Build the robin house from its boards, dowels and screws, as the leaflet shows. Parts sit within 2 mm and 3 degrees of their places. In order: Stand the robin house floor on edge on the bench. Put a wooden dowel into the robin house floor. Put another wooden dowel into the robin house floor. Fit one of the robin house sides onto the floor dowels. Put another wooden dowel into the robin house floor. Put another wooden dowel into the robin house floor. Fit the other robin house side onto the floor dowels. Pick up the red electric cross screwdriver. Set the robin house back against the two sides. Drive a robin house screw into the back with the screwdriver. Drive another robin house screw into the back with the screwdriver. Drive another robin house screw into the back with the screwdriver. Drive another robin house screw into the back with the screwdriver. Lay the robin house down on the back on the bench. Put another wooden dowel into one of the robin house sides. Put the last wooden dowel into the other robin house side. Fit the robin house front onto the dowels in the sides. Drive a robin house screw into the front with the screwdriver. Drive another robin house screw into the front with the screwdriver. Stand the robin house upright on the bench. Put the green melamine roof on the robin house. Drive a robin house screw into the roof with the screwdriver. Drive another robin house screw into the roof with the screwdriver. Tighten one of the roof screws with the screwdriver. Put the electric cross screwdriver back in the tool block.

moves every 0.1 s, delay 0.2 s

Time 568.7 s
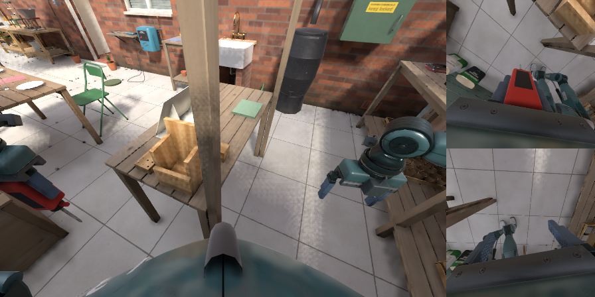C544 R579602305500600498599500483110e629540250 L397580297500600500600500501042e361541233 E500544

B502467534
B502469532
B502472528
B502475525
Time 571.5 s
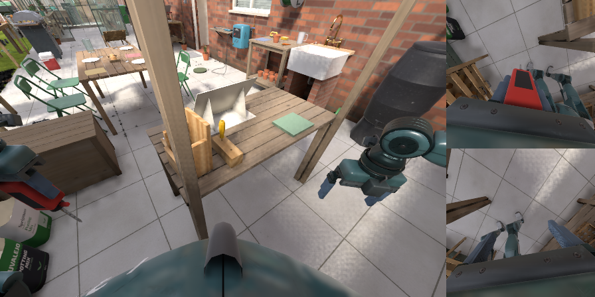C544 R579602305500600498599500483110e629540249 L397580297500600500600500501042e361541233 E500544

B505465535
B504468532
B504470530
B504473526
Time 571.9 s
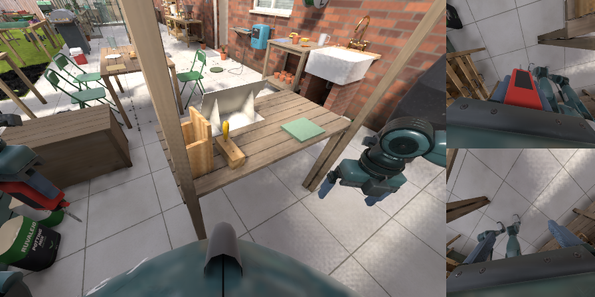C544 R579602305500600498599500483110e629540250 L397580297500600500600500501042e361541233 E500544

B504476523
B503480520
B502484517
B501489512
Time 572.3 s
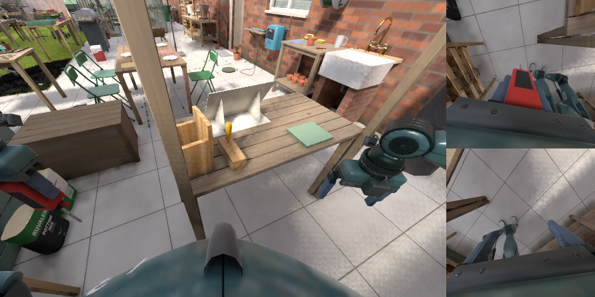C544 R579602305500600498599500483110e629540250 L397580297500600500600500501042e361541232 E500544

B501493507
B500496503
B500498502
B500496503
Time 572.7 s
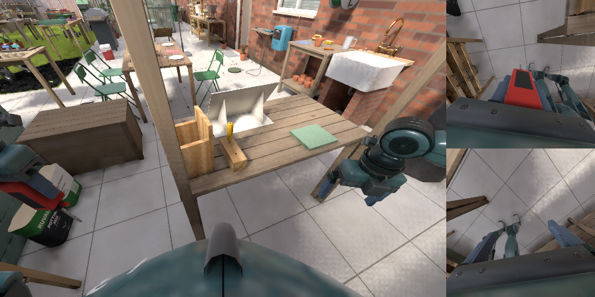C544 R579602305500600498599500483110e630540251 L397580297500600500600500501042e362541231 E500544

B501492506
B501488509
B501484511
B502480514
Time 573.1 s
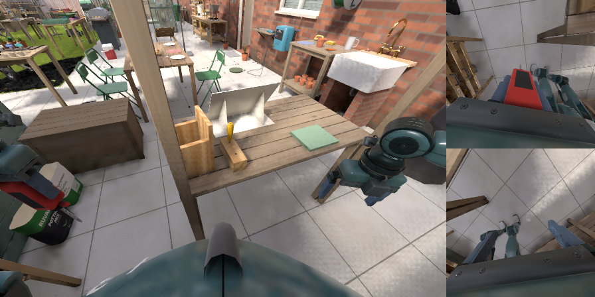C544 R579602305500600498599499483110e630540251 L397580297501600500600499501042e362541232 E500544

B502477516
B502475519
B502472520
B503469522
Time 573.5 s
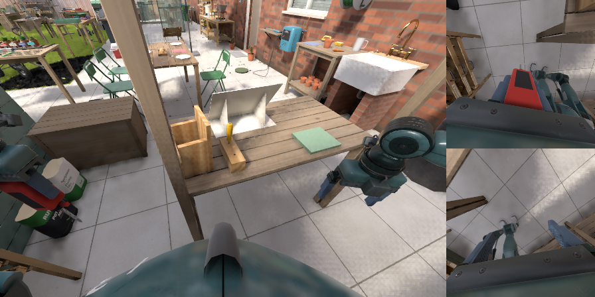C544 R579602305500600498599500483110e629540250 L397580297500600500600500501042e361541232 E500544

B503467524
B503465526
B504463527
B504462527
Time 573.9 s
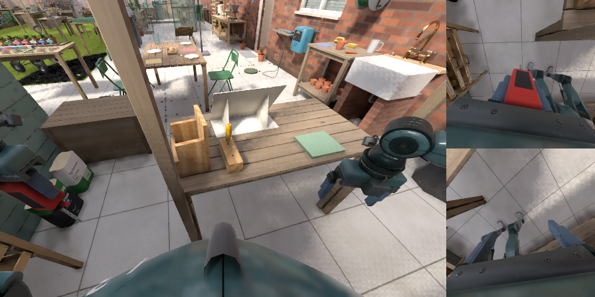C544 R579602305500600498599500483110e629540250 L397580297500600500600500501042e361541232 E500544

B504461528
B504460529
B504460529
B503460529
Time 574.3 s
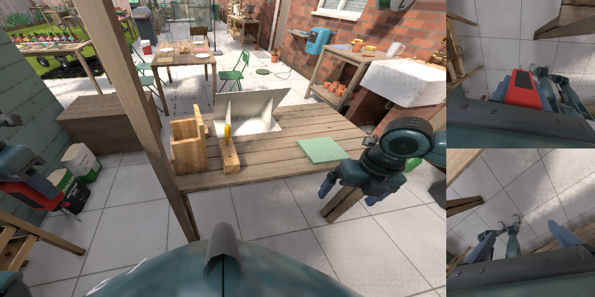C544 R579602305500600498599500483110e629540250 L397580297500600500600500501042e361541232 E500544

B503461529
B504461528
B504462527
B504464526
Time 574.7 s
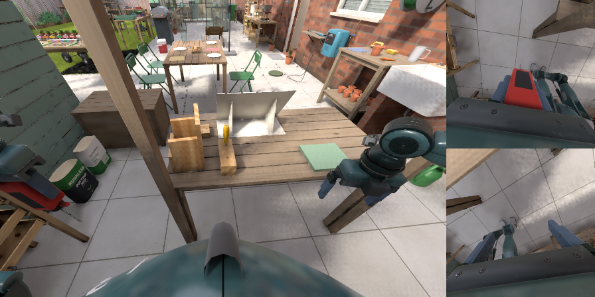C544 R579602305500600498599500483110e629540250 L397580297500600500600500501042e361541233 E500544

B503466525
B503469523
B502471521
B502473520
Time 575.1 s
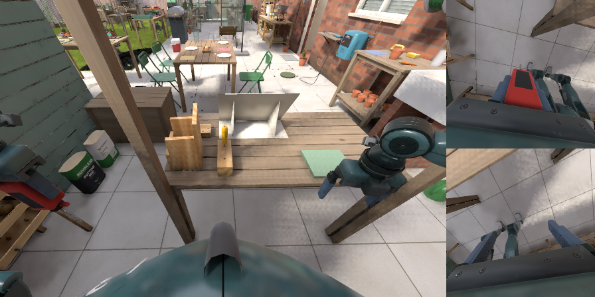C544 R579602305500600498599500483110e629540250 L397580297500600500600500501042e361541232 E500544

B502476517
B502479515
B501482513
B501486511
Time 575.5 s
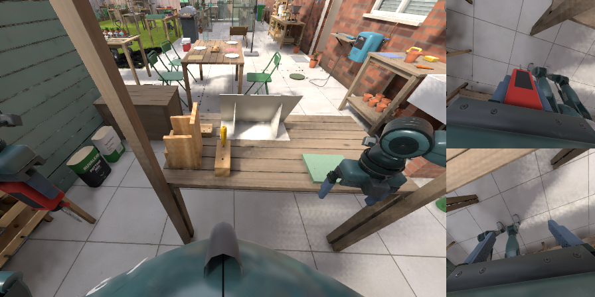C544 R579602305500600498599500483110e629540251 L397580297500600500600500501042e361541232 E500544

B501490507
B501494504
B500497502
B500497501
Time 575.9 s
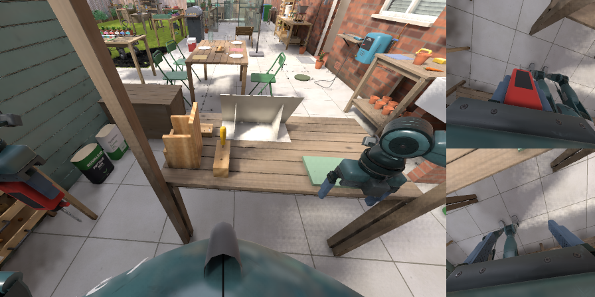C544 R579602305500600498599500483110e630540251 L397580297500600500600500501042e362541231 E500544

B501494502
B503488503
B505483504
B506478505
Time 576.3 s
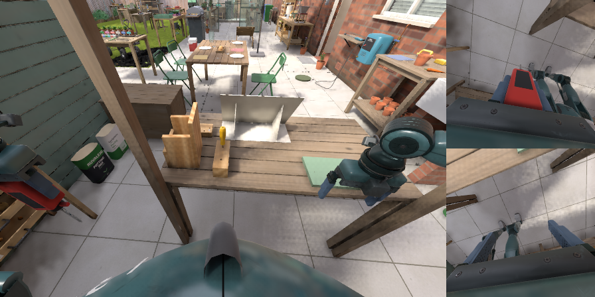C544 R579602305500600498599499483110e630540251 L397580297501600500600499501042e362541231 E500544

B506473507
B507470508
B508467508
B509465509
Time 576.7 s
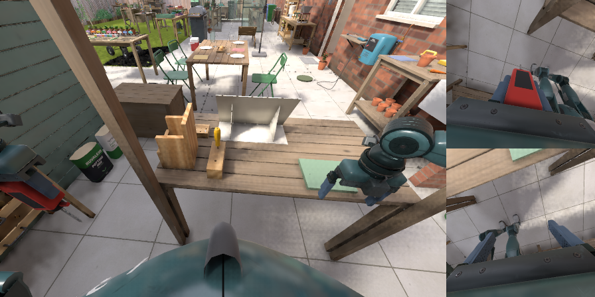C544 R579602305500600498599499483110e629540251 L397580297501600500600499501042e361541231 E500544

B509463510
B509462510
B509462509
B509463509
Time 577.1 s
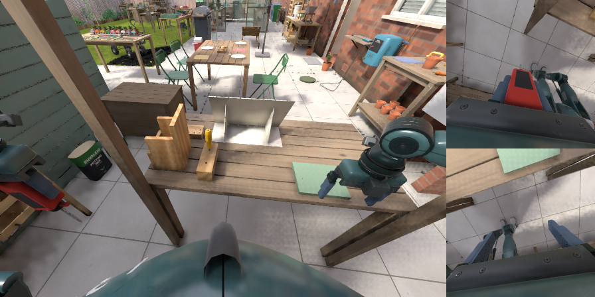C544 R579602305500600498599500483110e629540250 L397580297500600500600500501042e361541231 E500544

B509464509
B508466509
B507469508
B507472507
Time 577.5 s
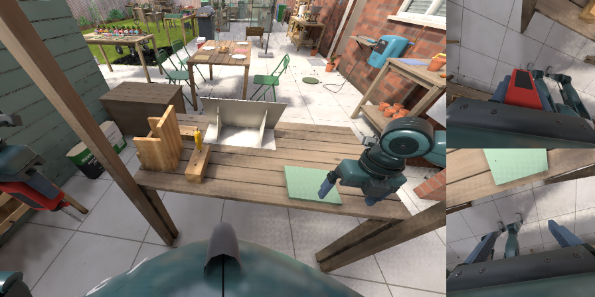C544 R579602305500600498599500483110e629540251 L397580297500600500600500501042e361541231 E500544

B506476506
B505480505
B503485504
B502490503
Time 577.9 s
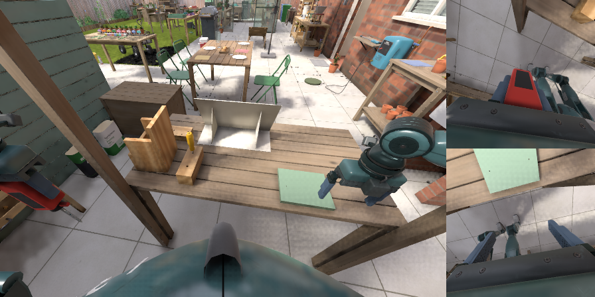C544 R579602305500600498599500483110e629540251 L397580297500600500600500501042e361541231 E500544

hold
hold
hold
hold
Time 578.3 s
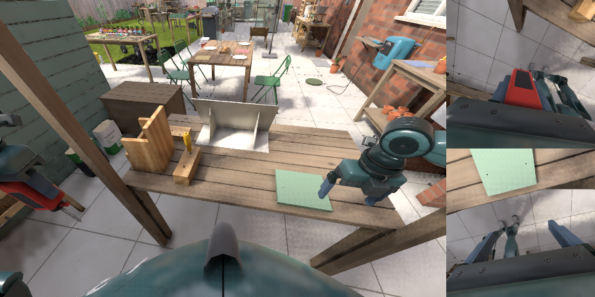C544 R579602305500600498599500483110e630540251 L397580297500600500600500501042e362541231 E500544

hold
hold
R500503500e500503500 L500502500e500503500
R500510500e500510500 L500509500e500510500
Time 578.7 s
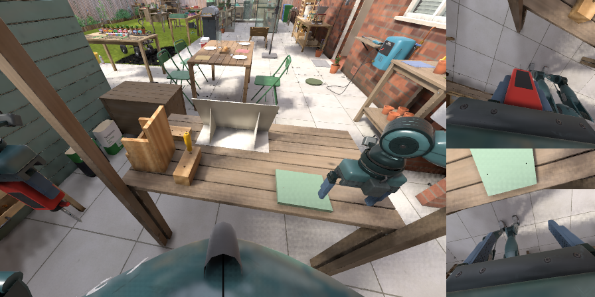C544 R579602305500600498599500483110e630540251 L397580297500600500600500501042e362541231 E500544

R500518500e500517500 L500517500e500517500
R500524500e500521500 L500523500e500520499
R500526500e500521500 L500524500e500521499
R500523500e500521500 L500522499e500520500
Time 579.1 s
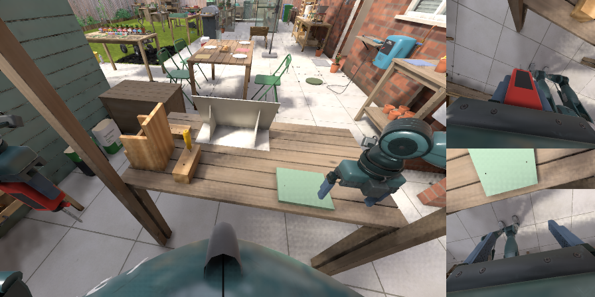C544 R579603305500600498599500483110e630539251 L397580297500600500600500501042e363540231 E500544

R500519500e500520500 L501518500e500520500
R500519500e500520500 L501518500e500520501
R500519500e500520500 L500518500e500520501
R500520500e500520500 L500519500e500520500
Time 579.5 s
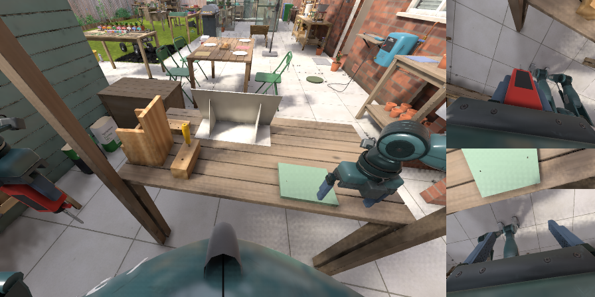C544 R579604305500600498599500483110e630540252 L397582297500600500600500501042e363540231 E500544

R500518500e500520499 L500517500e500520501
R501512500e500517499 L500510500e500518502
hold
hold
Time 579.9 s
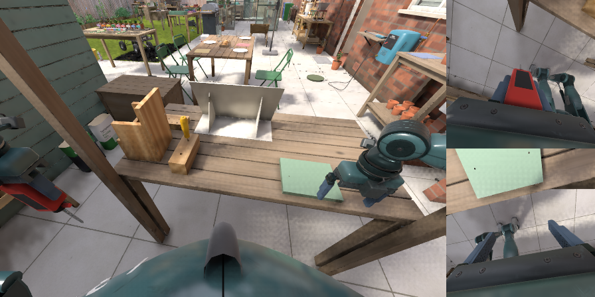C544 R579603305500600498599500483110e630540252 L397581297500600500600500501042e363540231 E500544

hold
hold
hold
R500503504
R500507510500499500500
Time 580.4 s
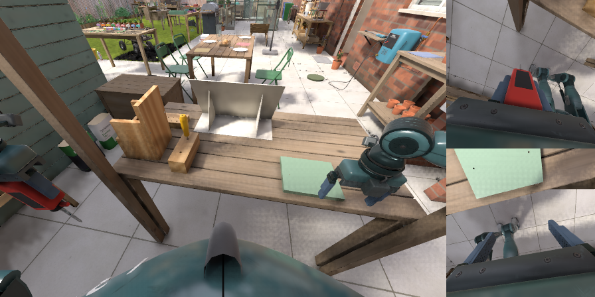C544 R579602305500600498599500483110e631540251 L397580297500600500600500501042e363541231 E500544

R500514518
R500519525500499499500
R500524531501499499500
R499527535
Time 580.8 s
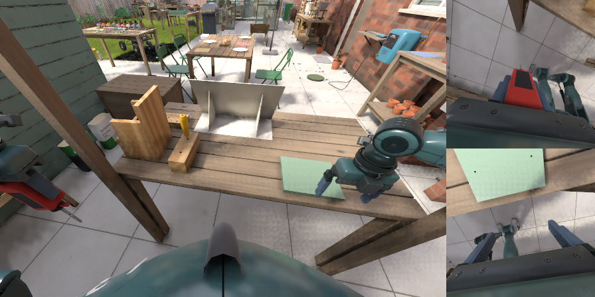C544 R579605309500600498599500484110e630541255 L397580297500600500600500501042e363541231 E500544

R499528534
R500528529502501501500
R501527520
R500524511e494505511
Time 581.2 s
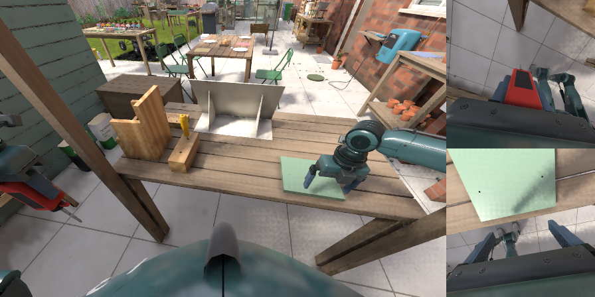C544 R579616323501600498599499485110e625546267 L397580297500600500600500501042e363541231 E500544

R500517505501501500500
R500511503
R500505500
hold
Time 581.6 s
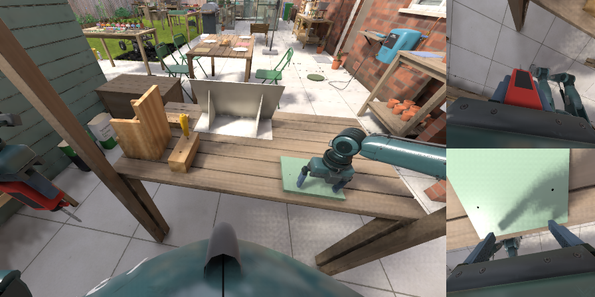C544 R579625329500600500599500484110e622548272 L397579297500600500600500501042e363541231 E500544

hold
R500500500
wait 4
R499500500
hold
hold
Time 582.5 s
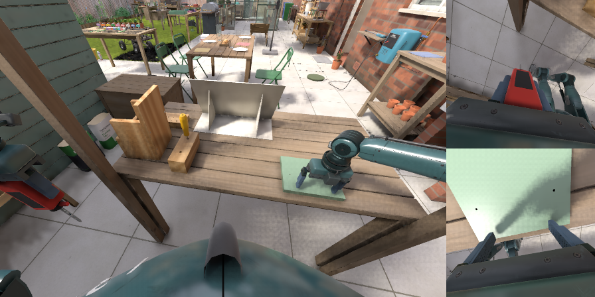C544 R579627329500600500599500483110e622548272 L397579297500600500600500501042e363541231 E500544

hold
R500504500
R500511501
R501516501
R501515501
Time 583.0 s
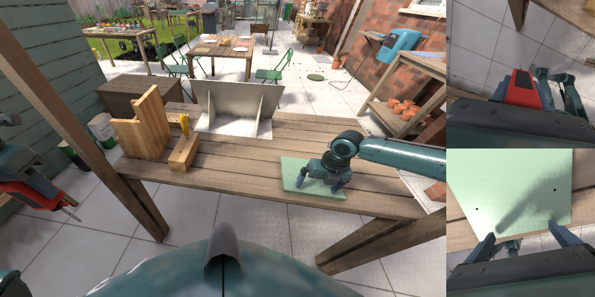C544 R579627329500600500599500483110e622549272 L397579297500600500600500501042e363541231 E500544

R501514500
R501516500
R501516500499500500500
R501517500
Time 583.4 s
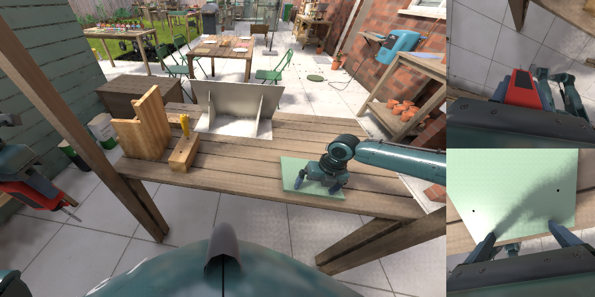C544 R579630330500600500599500483110e622550274 L397580297501600500600499501042e363541232 E500544

hold
hold
R502517500500499500500
R503517500500497500500
R507516500500492500500
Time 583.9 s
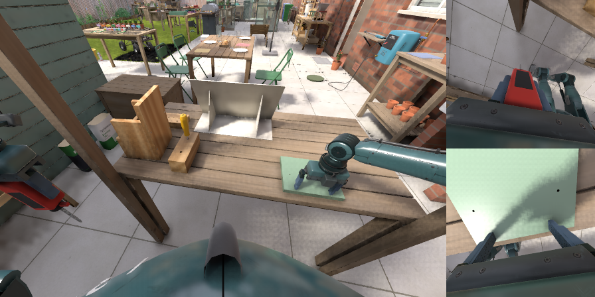C544 R579630330500600500599500483110e622550274 L397580297501600500600499501042e363541232 E500544

R512516499499488500500
R516517497499485500500
R518517497499483500500
R519517497499482500500
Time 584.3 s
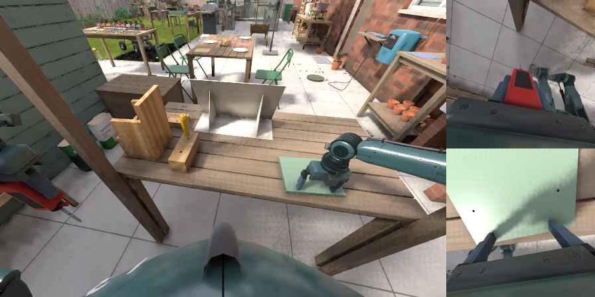C544 R581630331500600500600500495110e622550273 L397580297501600500600499501042e363541232 E500544

R520518497499481500500
R520518498499480500500
R520518500499479500500
R520518502499479500500
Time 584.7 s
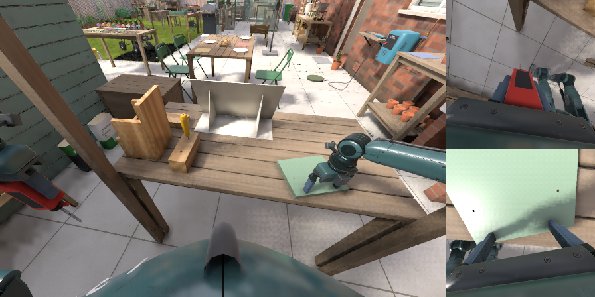C544 R587630332500600500598500520110e623549271 L397580297501600500600499501042e363541232 E500544

R519518502499480500500
R519519503499480499500
R519519504499479499500
R518519505499479499500
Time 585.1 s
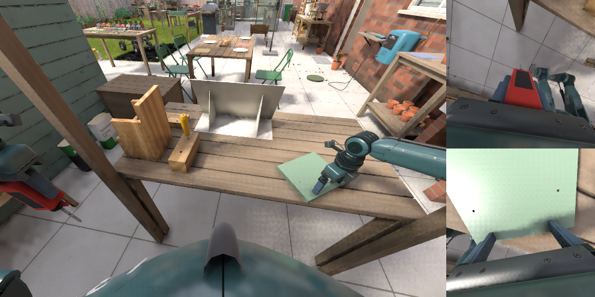C544 R594630334500600500589500545110e624549270 L397580297501600500600499501042e363541232 E500544

R517519505499479499500
R516519506500480499500
R515519508500480499500
R514519510499479499500
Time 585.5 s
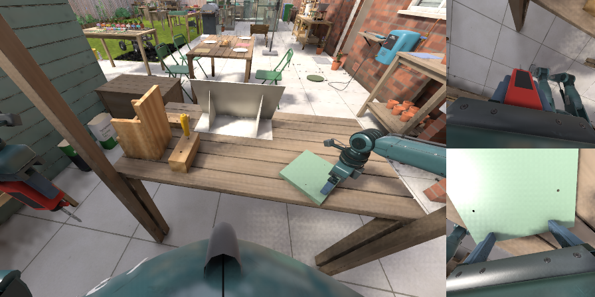C544 R599630338500600500574500568110e623550271 L397580297501600500600499501042e363541232 E500544

R514519511499478499500
R513519511500479499500
R511520510500480499500
R510520510500480499500
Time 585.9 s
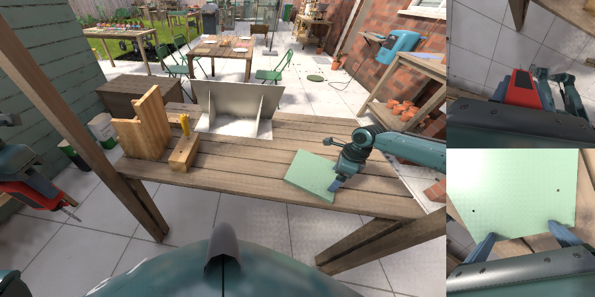C544 R604630343500600500552500585110e622550274 L397580297501600500600499501042e363541232 E500544

R509520511500479499500
R508520512500479499500
R506520513500479499500
R505520514500478500500
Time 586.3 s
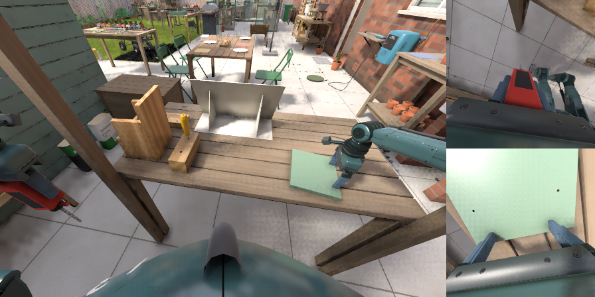C544 R606630349500600500529500596110e619552278 L397580297501600500600499501042e363541232 E500544

R503520513500479500500
R501520512500480500500
R500520512500480500500
R498520513500479500500
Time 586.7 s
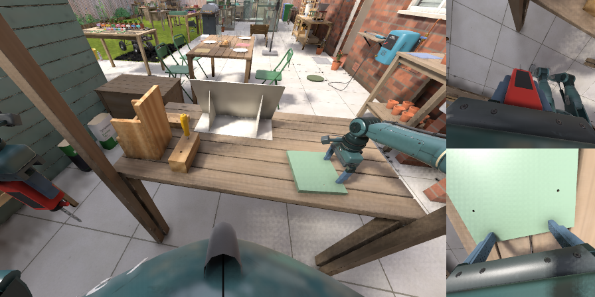C544 R608630355500600500502500600110e615553284 L397579297501600500600499501042e363541232 E500544

R497520513500478500500
R496520513500478500500
R495520513500478500500
R494520512500479500500
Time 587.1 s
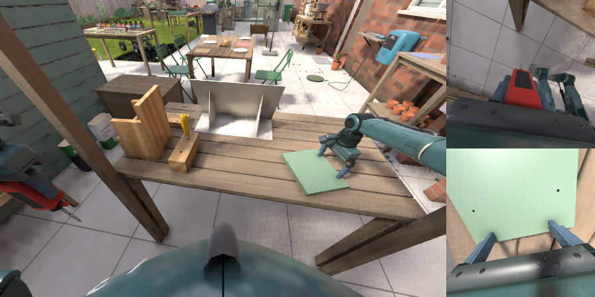C544 R607630361500600500476500597110e610554289 L397579297501600500600499501042e363541232 E500544

R493521511500479500500
R491521511500478500500
R490521509500479500500
R489521508500480500500
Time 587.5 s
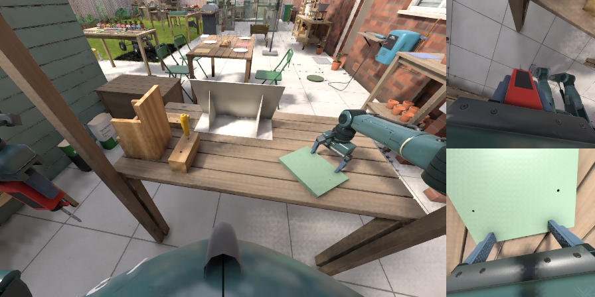C544 R605630367500600500450500587110e604556294 L397579297501600500600499501042e363541232 E500544

R490521507500481500500
R490521507500481500500
R490521506500482500500
R491521505500484500500
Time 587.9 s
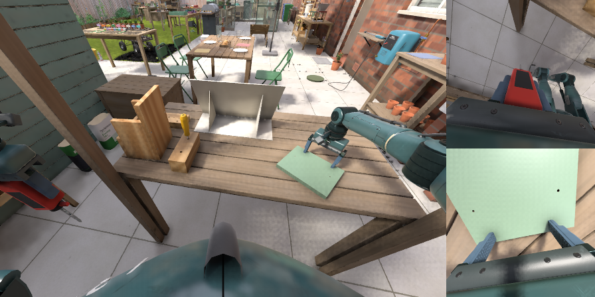C544 R600630371501600500429500571110e598556298 L397579297501600500600499501042e363541232 E500544

R493521503500488500500
R495521502500491500500
hold
hold
